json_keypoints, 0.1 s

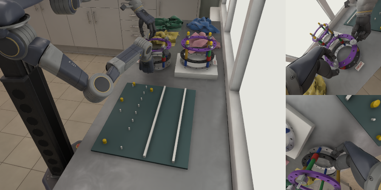R 495 211 53, 12 94 -31, -3 -31 -95, 0, tips 15 40 123, 23 54 125, 6 53 126, -10 43 56, -22 42 51. L 458 360 148, 0 1 -100, -88 47 0, 36, tips 15 -21 125, 24 -72 126, 6 -72 126, -10 -41 65, -21 -39 59. Base. Camera 548 -823 641, -9 78 -62, 100 8 -4
{"right": {"points": [481.0, 97.8, 89.5, 495.4, 214.2, 62.1, 494.7, 208.0, 43.1], "thumb": [14.9, 39.5, 123.2], "index": [23.0, 53.8, 125.0], "middle": [6.0, 52.7, 125.9], "ring": [-10.0, 43.5, 55.6], "little": [-22.0, 41.7, 50.6]}, "left": {"points": [457.9, 359.2, 267.6, 433.1, 373.0, 147.8, 482.3, 346.8, 147.5], "thumb": [15.3, -21.4, 124.8], "index": [23.5, -72.2, 126.0], "middle": [6.1, -72.1, 125.6], "ring": [-9.7, -41.2, 64.8], "little": [-21.4, -39.2, 59.4]}, "base": [0.0, 0.0, 0.000]}

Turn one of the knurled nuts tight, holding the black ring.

{"right": {"points": [481.1, 97.9, 89.7, 495.4, 214.2, 61.9, 494.6, 208.1, 42.9], "thumb": [16.9, 65.1, 112.0], "index": [21.7, 44.6, 121.0], "middle": [4.0, 28.1, 107.3], "ring": [-10.3, 42.9, 55.8], "little": [-21.7, 41.6, 50.5]}, "left": {"points": [457.9, 359.2, 267.6, 430.4, 363.6, 147.6, 485.6, 354.4, 147.6], "thumb": [15.4, -20.9, 124.8], "index": [23.9, -73.1, 126.0], "middle": [6.0, -72.1, 125.5], "ring": [-9.8, -40.1, 65.7], "little": [-21.0, -39.2, 58.9]}}
